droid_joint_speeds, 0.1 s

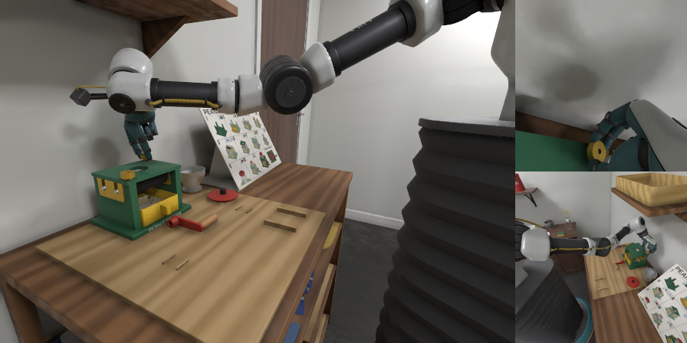R joints 47 31 40 -18 -84 58, 471 -641 152, -24 -2 -97, 9 -100 0, 16, tips 13 32 124, 25 63 125, 6 64 125, -10 43 56, -22 42 51. Torso joints 449. Base. Camera 572 45 303, -53 -79 -29, -83 55 2

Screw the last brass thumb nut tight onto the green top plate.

[-0.44, 0.12, 0.69, 0.33, 0.06, -0.52, 0.86, -0.029, -0.091, 0.025, 0.010, 0.056, 0.015, 0.000, 0.051, 0.016, 0.000, 0.000, 0.000, 0.000, 0.000, 0.000, 0.000, 0.000, 0.000, 0.00]
